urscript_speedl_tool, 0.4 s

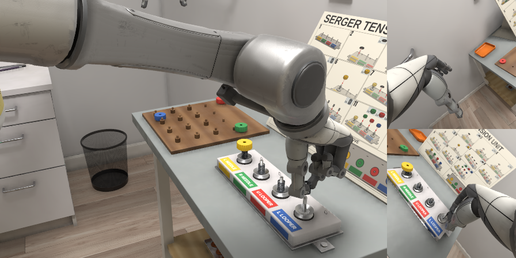R 160 329 495, 0 100 0, 74 0 67, 0, tips 18 39 122, 19 63 124, 7 48 70, -11 45 62. L -96 135 1250, 0 100 0, -97 0 -24, 104, tips 9 10 133, 25 -112 135, 6 -113 135, -11 -113 131. Base. Camera 1222, -2 41 91, 100 4 0

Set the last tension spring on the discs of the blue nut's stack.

speedl(in_tool([0.001, -0.001, 0.003, 0.00, 0.00, 0.00]), a=5) # right
rq_move(254) # right
set_thumb([0.000, 0.000, 0.000]) # right
set_index([0.000, 0.000, 0.000]) # right
set_middle([0.000, 0.000, 0.000]) # right
set_ring([0.000, 0.000, 0.000]) # right
speedl(in_tool([-0.001, 0.000, 0.000, 0.00, 0.00, 0.00]), a=5) # left
rq_move(0) # left
set_thumb([0.000, 0.000, 0.000]) # left
set_index([0.000, 0.000, 0.000]) # left
set_middle([0.000, 0.000, 0.000]) # left
set_ring([0.000, 0.000, 0.000]) # left
set_base([0.000, 0.000, 0.000])
